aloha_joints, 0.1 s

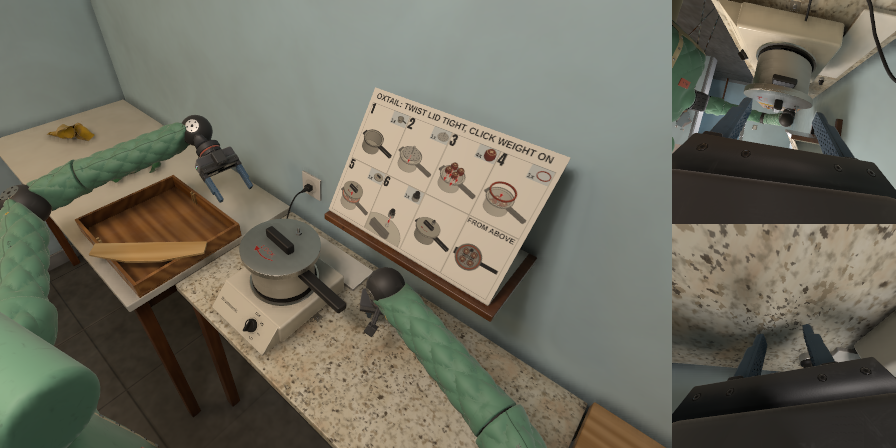R joints 94 46 -92 115 -99 75 -138, 751 -123 819, 27 15 -95, -48 88 0, 51. L joints 97 72 -81 102 145 -80 -64, 686 362 1039, -11 -81 -58, 99 -13 0, 85. Torso joints 451. Camera 174 -434 1716, 58 48 -66, 64 -76 1
[1.697, 1.260, -1.410, 1.789, 2.528, -1.401, -1.120, 0.77, 1.641, 0.807, -1.611, 2.007, -1.735, 1.314, -2.412, 0.46, 0.451]

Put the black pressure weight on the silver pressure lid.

[1.697, 1.261, -1.410, 1.790, 2.527, -1.400, -1.120, 0.77, 1.631, 0.732, -1.609, 1.902, -1.707, 1.259, -2.594, 0.46, 0.451]
